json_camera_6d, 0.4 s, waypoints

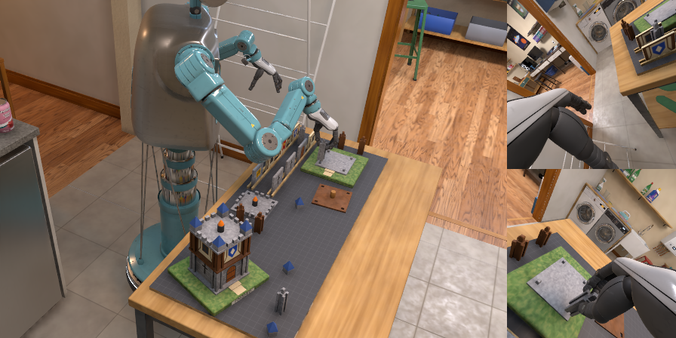R 249 -88 1804, -7 82 57, 91 29 -30, 16, tips 15 32 124, 24 63 125, 6 62 125. L 47 -339 2158, -12 82 57, -99 -4 -14, 96, tips 15 12 123, 21 -106 124, 4 -106 125. Base. Camera 1059, 7 -82 -57
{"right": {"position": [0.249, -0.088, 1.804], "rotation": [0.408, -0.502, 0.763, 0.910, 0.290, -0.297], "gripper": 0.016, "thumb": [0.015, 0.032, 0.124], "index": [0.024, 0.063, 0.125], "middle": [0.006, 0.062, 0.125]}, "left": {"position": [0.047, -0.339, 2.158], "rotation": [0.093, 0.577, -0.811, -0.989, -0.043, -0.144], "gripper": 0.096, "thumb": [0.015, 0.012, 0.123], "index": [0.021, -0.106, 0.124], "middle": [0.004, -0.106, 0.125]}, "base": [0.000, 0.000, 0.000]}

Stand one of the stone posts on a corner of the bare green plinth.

{"right": {"position": [0.249, -0.082, 1.808], "rotation": [0.401, -0.519, 0.754, 0.914, 0.281, -0.293], "gripper": 0.001, "thumb": [0.016, 0.043, 0.121], "index": [0.023, 0.056, 0.124], "middle": [0.006, 0.057, 0.123]}, "left": {"position": [0.047, -0.339, 2.158], "rotation": [0.093, 0.577, -0.811, -0.989, -0.043, -0.144], "gripper": 0.096, "thumb": [0.015, 0.012, 0.123], "index": [0.021, -0.106, 0.124], "middle": [0.004, -0.106, 0.125]}, "base": [0.000, 0.000, 0.000]}
